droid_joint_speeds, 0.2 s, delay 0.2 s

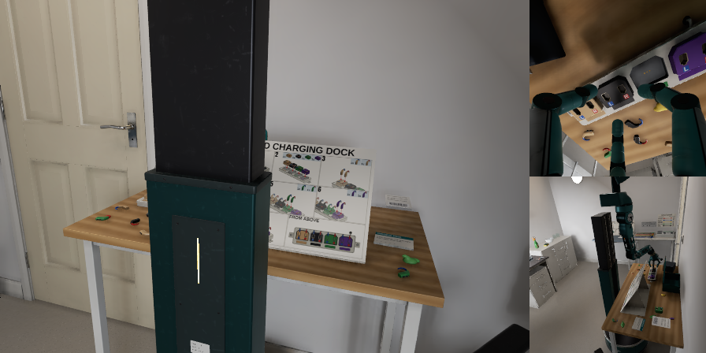R joints -66 5 86 -25 -58 -139, 273 332 72, 0 0 -100, -85 -52 0, 65, tips 0 -41 152, 35 20 152, -35 20 153. Torso joints 840. Base. Camera -760 -312 446, 92 28 -27, 30 -95 3

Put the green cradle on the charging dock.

[-0.15, 0.14, 0.28, -0.34, -0.62, -0.35, 0.54, 0.000, 0.000, 0.000, 0.000, 0.000, 0.000, 0.000, 0.000, 0.000, 0.000, 0.000, 0.000, 0.00]
